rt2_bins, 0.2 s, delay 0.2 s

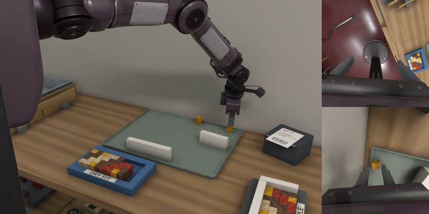R 203 -838 924, 21 -20 -96, -69 66 -29, 31. L 372 42 1257, 0 0 -100, 0 -100 0, 110. Base. Camera -606 -36 1470, 78 -48 -41, -52 -86 1

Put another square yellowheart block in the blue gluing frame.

0 130 126 117 128 128 128 182 128 128 128 128 128 128 0 128 128 128
